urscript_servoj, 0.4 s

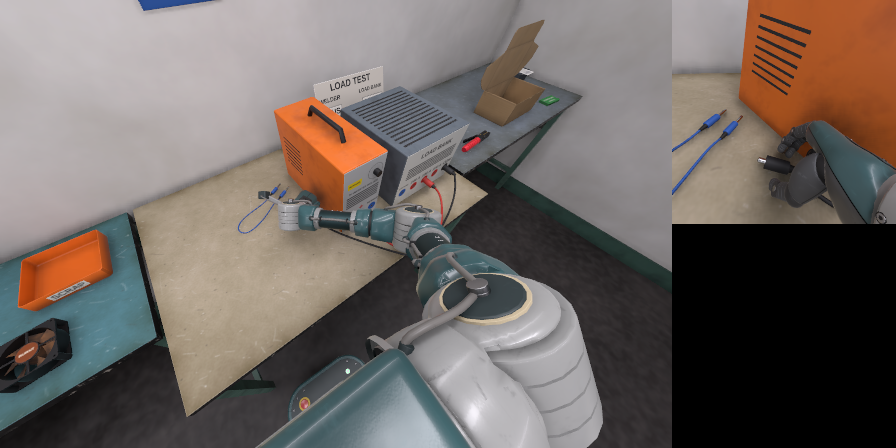R joints 41 35 -64 85 1 -80 119, 628 -213 30, 37 3 -93, 48 -86 16, 39, tips 15 20 124, 24 74 125, 6 74 125, -10 41 66, -22 39 59. Torso joints 768. Base. Head -32 55. Camera 115 -42 679, 49 -31 -82, -53 -85 0
servoj([0.7121, 0.6025, -1.1237, 1.4826, 0.0186, -1.3959, 2.0803])
rq_move(151)
set_thumb([0.015, 0.020, 0.124])
set_index([0.024, 0.074, 0.125])
set_middle([0.006, 0.074, 0.125])
set_ring([-0.010, 0.041, 0.066])
set_little([-0.022, 0.039, 0.059])
set_torso([0.768])
set_base([0.000, 0.000, 0.0000])
set_head([-0.5615, 0.9545])

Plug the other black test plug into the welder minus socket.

servoj([0.7016, 0.5904, -1.1263, 1.4524, 0.0039, -1.3721, 2.0900])
set_ring([-0.010, 0.040, 0.065])
set_little([-0.021, 0.039, 0.059])
